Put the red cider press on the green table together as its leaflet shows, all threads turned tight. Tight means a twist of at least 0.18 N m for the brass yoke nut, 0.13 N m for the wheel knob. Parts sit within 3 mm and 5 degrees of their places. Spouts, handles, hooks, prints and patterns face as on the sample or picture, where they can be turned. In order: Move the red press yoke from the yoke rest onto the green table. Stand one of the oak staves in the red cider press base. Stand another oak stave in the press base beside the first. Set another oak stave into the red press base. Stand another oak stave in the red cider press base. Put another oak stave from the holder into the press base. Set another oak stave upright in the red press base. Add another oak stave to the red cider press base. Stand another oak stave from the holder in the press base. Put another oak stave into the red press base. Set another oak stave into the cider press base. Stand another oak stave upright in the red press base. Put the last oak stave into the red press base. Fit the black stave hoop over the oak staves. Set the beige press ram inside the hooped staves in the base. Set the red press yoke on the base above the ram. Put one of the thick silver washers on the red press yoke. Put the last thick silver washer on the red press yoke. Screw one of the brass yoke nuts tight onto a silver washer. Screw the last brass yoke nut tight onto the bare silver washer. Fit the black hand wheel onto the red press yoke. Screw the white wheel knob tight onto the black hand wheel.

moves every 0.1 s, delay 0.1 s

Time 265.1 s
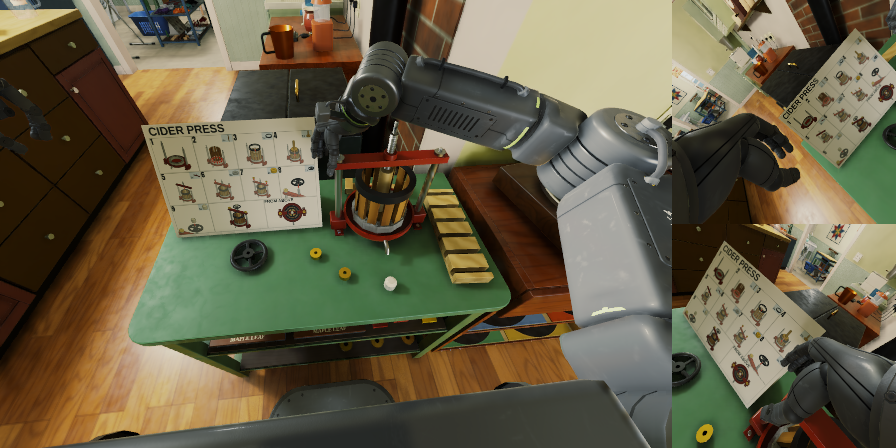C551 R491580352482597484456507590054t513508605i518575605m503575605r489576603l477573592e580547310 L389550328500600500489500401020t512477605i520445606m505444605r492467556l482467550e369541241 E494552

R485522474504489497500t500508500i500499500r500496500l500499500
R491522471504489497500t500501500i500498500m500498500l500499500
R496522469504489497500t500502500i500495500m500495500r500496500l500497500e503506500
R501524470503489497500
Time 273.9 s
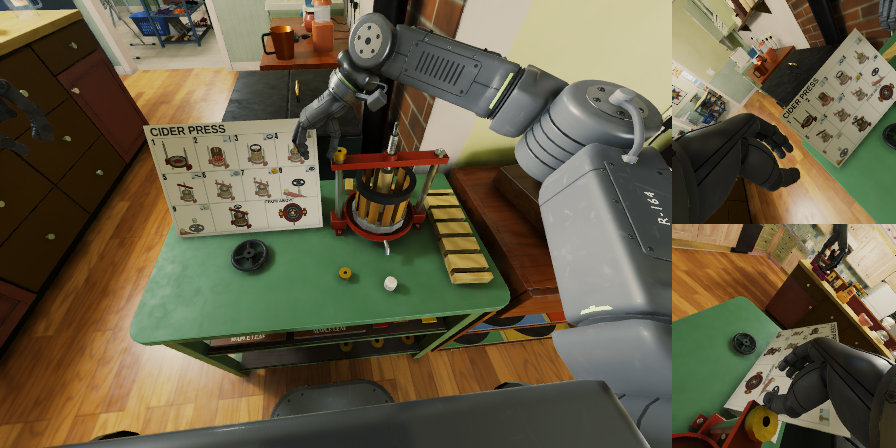C551 R491575356500600500400500492033t516520604i518566605m503566605r489567602l477568592e570541313 L389550328500600500489500401020t512477605i520445606m505444605r492467556l482467550e370541241 E494552

R516500503t495492501
R516500498t499490501
R514499492t501491500
R511499488t504492500
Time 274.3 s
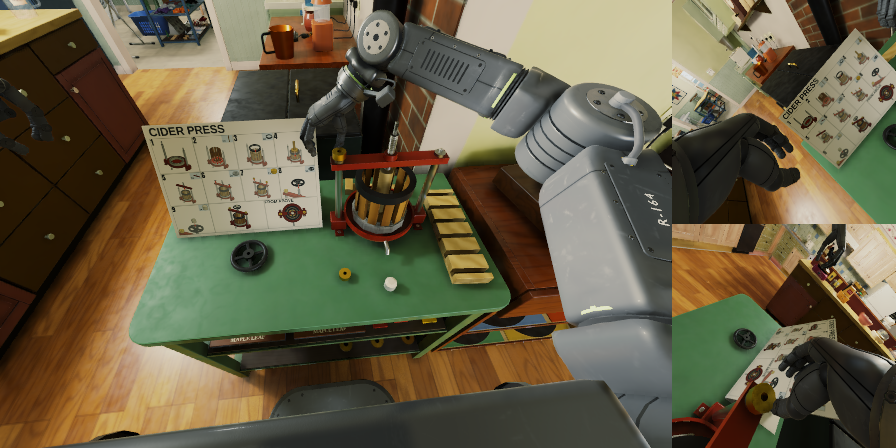C551 R495575358500600500400500491037t506516604i518566605m503566605r489567602l477568592e571542312 L389550328500600500489500401020t512477605i520445606m505444605r492467556l482467550e369541241 E494552

R507499484t506495500
R502499483t507498501
R495499484t507501501
R490500487t506504501
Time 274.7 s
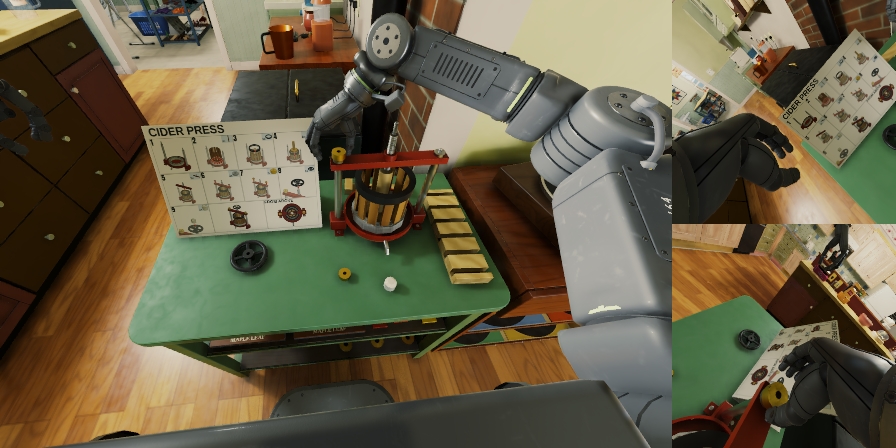C551 R497575354500600500400500491047t509506604i518566605m503566605r489567602l477568592e576542311 L389550328500600500488500401020t512477605i520445606m505444605r492467556l482467550e369541241 E494552

R486500493t505506500
R484500500t503507500
R487500507t501508500e483496505
R491500512t497508500e483498505
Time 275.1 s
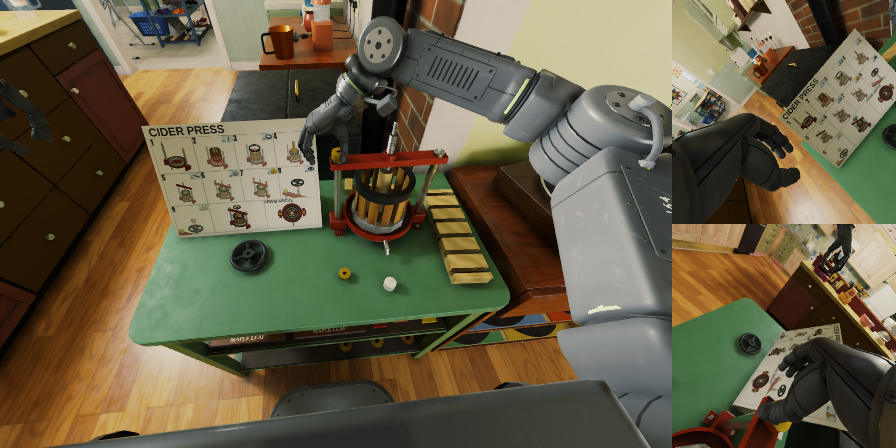C551 R493575352500600500400500491047t518507605i518566605m503566605r489567602l477568592e574542312 L389550328500600500489500401020t512477605i520445606m505444605r492467556l482467550e369541241 E494552

R497500515t494507499
R502501517
R509501515t490498500
R514501511t489494501
